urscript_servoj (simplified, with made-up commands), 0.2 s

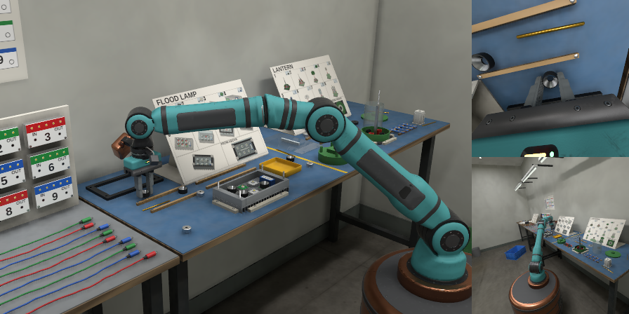R joints -47 43 52 0 85 48, 741 721 18, 0 0 -100, 3 100 0, 29. Base. Camera -501 1696 730, 62 -70 -36, -75 -66 1
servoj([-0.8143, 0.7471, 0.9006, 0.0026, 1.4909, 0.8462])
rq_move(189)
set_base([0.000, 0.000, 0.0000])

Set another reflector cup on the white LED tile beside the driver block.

servoj([-0.8153, 0.7410, 0.8308, 0.0026, 1.5668, 0.8430])
rq_move(255)
set_base([0.000, 0.000, -0.0001])
